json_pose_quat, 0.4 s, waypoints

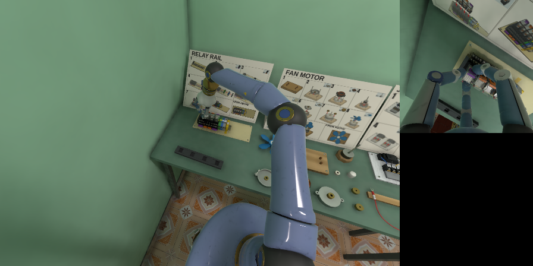R 577 371 74, 5 20 -98, 3 -98 -20, 19, tips 0 -10 144, 19 11 145, -18 10 146. Base. Head 20 53. Camera 10 177 687, 57 21 -80, 35 -94 0
{"arm": {"position": [0.577, 0.371, 0.074], "rotation": [0.101, -0.995, -0.011, -0.024], "gripper": 0.019, "thumb": [0.000, -0.010, 0.144], "index": [0.019, 0.011, 0.145], "middle": [-0.018, 0.010, 0.146]}, "base": [0.000, 0.000, 0.000], "head": [0.352, 0.921]}

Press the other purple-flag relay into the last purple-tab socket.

{"arm": {"position": [0.577, 0.371, 0.072], "gripper": 0.015, "thumb": [0.000, 0.010, 0.131], "index": [-0.017, -0.006, 0.119], "middle": [0.018, -0.007, 0.119]}}
